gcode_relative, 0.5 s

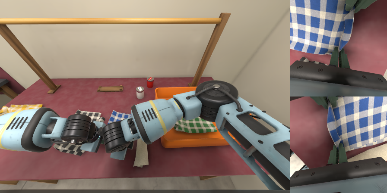R 358 94 818, 20 3 -98, 97 -17 19, 4. L 382 199 816, 18 -9 -98, -96 18 -19, 5. Base. Head 0 45. Camera 196 0 1312, 71 0 -70, 0 -100 0

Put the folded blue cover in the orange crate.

T1 G91 G1 X1.5 Y0.3 Z6.1 A0.3 B0.4 C-0.4 S0.0
T2 G91 G1 X1.5 Y1.1 Z7.1 A0.0 B0.7 C0.0 S0.0
